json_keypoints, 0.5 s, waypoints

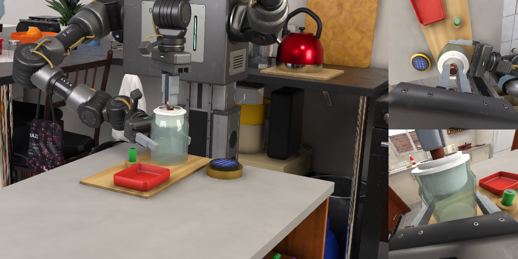R 473 192 935, 34 92 -18, 94 -35 0, 93. L 472 187 1043, 0 0 -100, -48 -88 0, 16. Camera 1824 941 1363, -86 -44 -25, -46 89 3
{"right": {"points": [432.4, 81.0, 956.1, 419.9, 211.5, 935.1, 526.3, 172.4, 934.6]}, "left": {"points": [472.6, 186.9, 1163.1, 463.7, 171.2, 1043.1, 480.9, 202.9, 1043.1]}}

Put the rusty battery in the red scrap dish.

{"right": {"points": [432.9, 80.6, 956.3, 425.2, 208.9, 934.8, 521.1, 174.3, 935.3]}, "left": {"points": [529.8, 199.0, 1210.9, 523.0, 186.7, 1090.9, 536.5, 212.2, 1090.9]}}
